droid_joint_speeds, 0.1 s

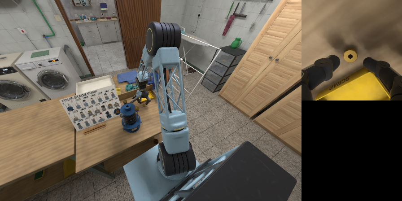R joints 21 36 10 114 -12 31 -49, 641 -129 851, -1 0 -100, 69 73 0, 41, tips 0 -33 175, 30 123 159, 0 31 178, -30 125 157. Torso joints 480. Base. Camera 8 162 1631, 58 -35 -73, -51 -86 0

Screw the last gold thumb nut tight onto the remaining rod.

[-0.01, 0.12, -0.04, 0.00, -0.03, -0.12, 0.01, 0.73, 0.000, 0.000, 0.000, 0.000, 0.000, 0.000, 0.000, 0.000, 0.000, 0.000, 0.000, 0.000, -0.001, 0.000, 0.000, 0.00]
